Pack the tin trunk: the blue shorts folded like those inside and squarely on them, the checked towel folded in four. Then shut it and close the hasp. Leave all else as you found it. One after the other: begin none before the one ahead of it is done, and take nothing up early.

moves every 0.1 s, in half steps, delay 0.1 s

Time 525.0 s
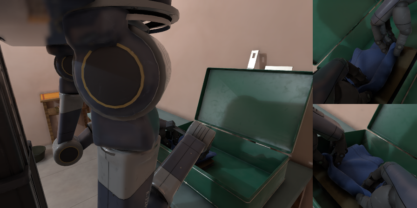C516 R530600400481594529553485584003t520541623i519559626m504557624r487552622l472554609e483582305 L513601423519598496402518487003t515459623i521440626m505441625r488446622l473445609e416581385

R496504497t497510496i501490497m500497499r500503500l500503500 L497502499t501490496i500510497m500505498r500498500l500497500
R496502497t495492501i501504500m500507501r500510500l500512500 L497500499t500508501i500497500m500495500r500492500l500492500
R499500498t495490502m500506501l499509500 L498498501t500510501i501496500m500496500r500492500l500493500
R499498498t495487501i500507500m500508501r500512500l501508500 L500494500t500513501i500493499m500492500r500489500l500493500
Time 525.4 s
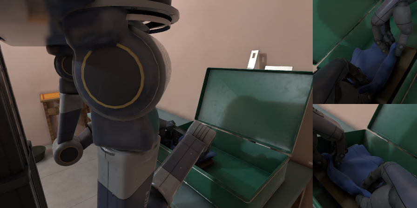C516 R530600400480594529553486584013t516534624i521562626m504562625r487560622l472563609e483582305 L513601423518598496402517487013t515466624i521438626m504438625r488440621l473438609e416581386

R499494498t497489500i500506499m500508500r500509500l500506500 L500492500t500512501i500493500m499493501r500494500l500494500
R501490497t499492500i500506500m500510500r500508500l501508500 L499490498t500509500i500493500m499492500r500492500l500491500
R500486496t500497500r500504500l500505500 L497486499t500503500i500497500m500497500r500496500l500494500
R499480494t501495500i500506500m500506500r500506500l500507500 L496480497t500504500i500495500m500495500r500493500l500491500
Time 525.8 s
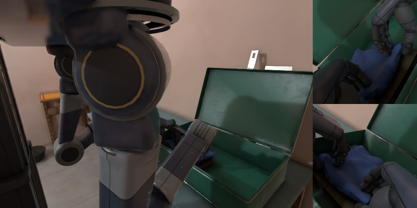C516 R530599400479594528553486584033t514523625i521569626m504572625r487570622l473571609e484582305 L513599423518598495402517487032t515477624i521430625m504430625r488430622l473429609e417581386

R500474491t501500500i500502500m500499500r500501500l500501500 L496476495t500499500i500499500m500499500r500498500l500498500
R500470487t501496500i500505500m500502500r500504500l500505500 L495470494t500504500i500496500m500496500r500495500l500495500
R499462485t500497500i500503500 L494462492i500497500r500497500
R498454483 L494454492
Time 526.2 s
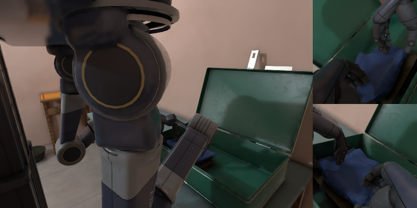C516 R530591397480594529553486584041t515519625i521575625m504575625r487575622l472577609e486582304 L511591422518598496402517487040t515481624i521426625m504425625r487425622l473423609e419581387

R497446481 L491446491
R499438480 L490436494
R500428482e582494486 L489426496
R502422481 L489422496
